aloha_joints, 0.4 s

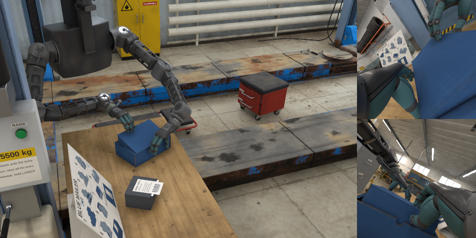R joints 49 31 -90 118 -26 -83 95, 500 -10 931, 60 8 -79, 80 -1 60, 25, tips 15 29 123, 21 68 124, 5 70 125, -13 71 122. L joints 61 19 -68 46 112 -59 -77, 651 61 867, 3 -23 -97, -13 96 -24, 96, tips 15 8 124, 22 -103 125, 4 -102 125, -13 -102 122. Torso joints 378. Base. Camera 1816 -772 1879, -67 55 -51, 63 78 1
[1.071, 0.327, -1.184, 0.799, 1.962, -1.033, -1.346, 1.00, 0.015, 0.008, 0.124, 0.022, -0.103, 0.125, 0.004, -0.102, 0.125, -0.013, -0.102, 0.122, 0.852, 0.543, -1.576, 2.051, -0.450, -1.456, 1.659, 0.27, 0.015, 0.029, 0.123, 0.021, 0.068, 0.124, 0.005, 0.070, 0.125, -0.013, 0.071, 0.122, 0.378, 0.000, 0.000, 0.000]

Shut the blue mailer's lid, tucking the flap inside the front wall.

[1.070, 0.332, -1.184, 0.806, 1.962, -1.033, -1.346, 0.99, 0.015, 0.008, 0.124, 0.022, -0.102, 0.125, 0.004, -0.102, 0.125, -0.013, -0.102, 0.122, 0.904, 0.564, -1.500, 2.076, -0.085, -1.402, 1.466, 0.33, 0.015, 0.023, 0.124, 0.021, 0.072, 0.125, 0.005, 0.073, 0.125, -0.013, 0.074, 0.122, 0.377, 0.000, 0.000, 0.000]
